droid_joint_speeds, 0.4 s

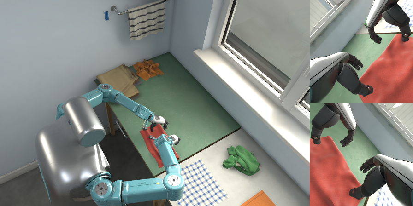R joints 103 31 -107 105 50 -60 76, 561 -86 864, 0 0 -100, 97 23 0, 65, tips 15 7 125, 21 86 125, 4 86 125. L joints 79 28 -77 101 42 -74 57, 565 60 864, 0 0 -100, -96 28 0, 64, tips 15 -7 124, 21 -86 125, 4 -86 125. Torso joints 238. Base. Camera 54 -652 2218, 35 52 -78, 85 -52 3

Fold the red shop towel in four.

[0.04, 0.07, -0.01, -0.13, 0.28, 0.39, -0.69, 0.43, 0.000, 0.006, 0.000, 0.000, -0.006, 0.000, 0.000, -0.003, 0.000, 0.01, 0.18, 0.01, 0.20, 0.25, 0.23, -0.48, 0.46, 0.000, -0.008, 0.000, 0.000, 0.006, 0.000, 0.000, 0.003, 0.000, 0.000, 0.001, 0.000, 0.000]
